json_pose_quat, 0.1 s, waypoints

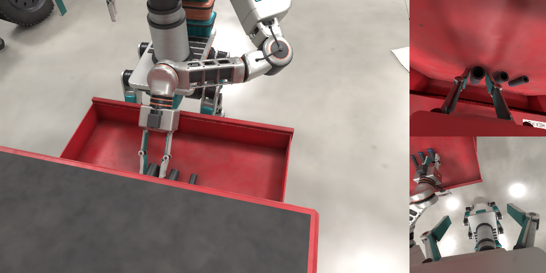R 494 -21 1051, 0 0 -100, 0 -100 0, 144. L 742 193 743, 72 0 -69, 0 100 0, 45. Camera 1174 497 1527, -58 -19 -79, -25 97 -5
{"right": {"position": [0.494, -0.021, 1.051], "rotation": [0.000, 1.000, 0.000, 0.000], "gripper": 0.144}, "left": {"position": [0.742, 0.193, 0.743], "rotation": [0.392, 0.000, 0.920, 0.000], "gripper": 0.045}}

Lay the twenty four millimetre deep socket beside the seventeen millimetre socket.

{"left": {"position": [0.734, 0.193, 0.771], "rotation": [0.390, -0.002, 0.921, -0.003]}}
